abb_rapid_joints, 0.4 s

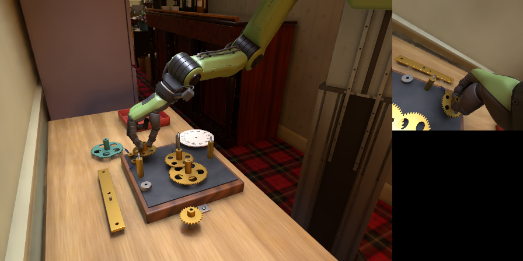R joints -2 28 96 -64 47, 476 -388 83, 4 -3 -100, 78 -62 5, 6, tips 15 36 124, 24 58 126, 6 57 126, -10 40 63. Torso joints 818. Base. Camera 848 125 430, -67 -59 -44, -66 75 1
MoveAbsJ [-1.5,27.9,96.0,-64.5,46.9], vmax, fine, tool0;
g_MoveTo 6.5;
Set_thumb [15.2,35.7,124.4];
Set_index [24.1,57.7,125.6];
Set_middle [6.3,56.7,125.5];
Set_ring [-9.5,40.4,63.1];
Set_torso [817.6];
Set_base [0.0,0.0,0.0];

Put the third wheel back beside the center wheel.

MoveAbsJ [-2.4,29.2,102.8,-71.4,49.2], vmax, fine, tool0;
g_MoveTo 0.0;
Set_thumb [16.2,47.5,120.3];
Set_index [22.9,52.0,123.8];
Set_middle [6.3,50.6,122.4];
Set_ring [-9.5,40.4,59.1];
